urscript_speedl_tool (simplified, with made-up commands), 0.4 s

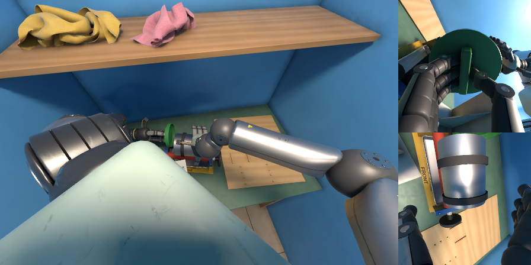R -10 581 338, -17 85 50, 6 -50 86, 126, tips 0 -88 138, 23 86 139, 0 86 139, -23 86 139. L -179 643 438, 100 -2 -6, -4 -92 -40, 7, tips 0 13 144, 23 -12 146, 0 -12 146, -23 -12 146. Base. Head 41 54. Camera 1648, 0 82 58, 100 0 0

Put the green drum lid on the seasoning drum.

right: speedl(in_tool([-0.002, 0.000, 0.008, 0.01, -0.01, 0.02]), a=5)
right: rq_move(0)
right: set_thumb([0.000, 0.000, 0.000])
right: set_index([0.000, 0.000, 0.000])
right: set_middle([0.000, 0.000, 0.000])
right: set_ring([0.000, 0.000, 0.000])
left: speedl(in_tool([-0.072, -0.034, 0.019, 0.00, 0.00, 0.00]), a=5)
left: rq_move(255)
left: set_thumb([0.000, 0.000, 0.000])
left: set_index([0.000, 0.000, 0.000])
left: set_middle([0.000, 0.000, 0.000])
left: set_ring([0.000, 0.000, 0.000])
set_base([0.000, 0.000, 0.000])
set_head([0.00, 0.00])
